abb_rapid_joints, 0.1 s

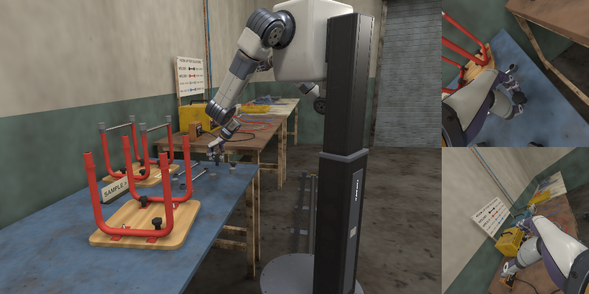R joints 14 23 -10 135 -9 -69 106, 570 -232 1260, 85 46 -25, 49 -86 11, 96, tips 15 -12 123, 21 106 124, 4 106 125, -13 107 122, -28 104 102. L joints 34 10 -71 64 -1 -70 93, 555 67 766, -1 0 -100, -89 -45 0, 25, tips 15 -25 124, 24 -65 126, 6 -65 125, -10 -40 62, -21 -39 56. Torso joints 851. Base. Camera -559 958 1201, 74 -62 -25, -65 -76 -4
T_ROB_R: MoveAbsJ [13.8,23.2,-9.8,135.4,-9.5,-69.0,106.3], vmax, fine, tool0;
T_ROB_R: g_MoveTo 96.0;
T_ROB_R: Set_thumb [14.9,-12.0,123.1];
T_ROB_R: Set_index [21.1,105.7,124.2];
T_ROB_R: Set_middle [3.9,106.3,125.3];
T_ROB_R: Set_ring [-12.5,106.7,121.6];
T_ROB_R: Set_little [-28.1,104.4,102.2];
T_ROB_L: MoveAbsJ [34.5,9.9,-71.1,63.9,-1.2,-69.8,93.3], vmax, fine, tool0;
T_ROB_L: g_MoveTo 25.1;
T_ROB_L: Set_thumb [14.7,-24.9,124.3];
T_ROB_L: Set_index [24.2,-65.4,125.5];
T_ROB_L: Set_middle [6.3,-64.6,124.7];
T_ROB_L: Set_ring [-9.7,-40.0,62.2];
T_ROB_L: Set_little [-20.6,-39.1,56.0];
Set_torso [851.2];
Set_base [0.0,0.0,0.0];

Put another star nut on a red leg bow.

T_ROB_L: MoveAbsJ [35.5,11.9,-71.1,69.6,0.5,-74.0,92.4], vmax, fine, tool0;
T_ROB_L: g_MoveTo 10.5;
T_ROB_L: Set_thumb [16.7,-36.9,121.3];
T_ROB_L: Set_index [22.8,-57.6,123.5];
T_ROB_L: Set_middle [6.2,-61.8,124.0];
T_ROB_L: Set_ring [-9.7,-40.0,59.2];
T_ROB_L: Set_little [-19.9,-38.9,54.5];
